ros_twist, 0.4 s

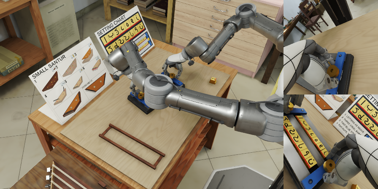R 626 -95 895, -1 -1 -100, 97 23 -1, 36, tips 14 24 134, 26 76 135, 7 76 135, -11 45 64. L 678 130 897, 0 1 -100, 88 48 1, 35, tips 14 -25 134, 25 -76 136, 7 -76 135, -11 -43 68. Base. Camera 116 920 1843, 41 -59 -70, -82 -57 0

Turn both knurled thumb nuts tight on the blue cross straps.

right_twist: {linear: {x: -0.001, y: 0.001, z: 0.000}, angular: {x: -0.01, y: -0.01, z: 1.74}}
right_gripper: {position: 0.035}
right_thumb: {thumb_x: 0.000, thumb_y: 0.000, thumb_z: 0.000}
right_index: {index_x: 0.000, index_y: 0.000, index_z: 0.000}
right_middle: {middle_x: 0.000, middle_y: 0.000, middle_z: 0.000}
right_ring: {ring_x: 0.000, ring_y: -0.003, ring_z: 0.011}
left_twist: {linear: {x: -0.004, y: 0.001, z: 0.002}, angular: {x: -0.01, y: 0.01, z: 1.61}}
left_gripper: {position: 0.035}
left_thumb: {thumb_x: 0.000, thumb_y: 0.000, thumb_z: 0.000}
left_index: {index_x: 0.000, index_y: 0.000, index_z: 0.000}
left_middle: {middle_x: 0.000, middle_y: 0.000, middle_z: 0.000}
left_ring: {ring_x: 0.000, ring_y: 0.001, ring_z: 0.003}
cmd_vel: {linear: {x: 0.000, y: 0.000}, angular: {z: 0.000}}
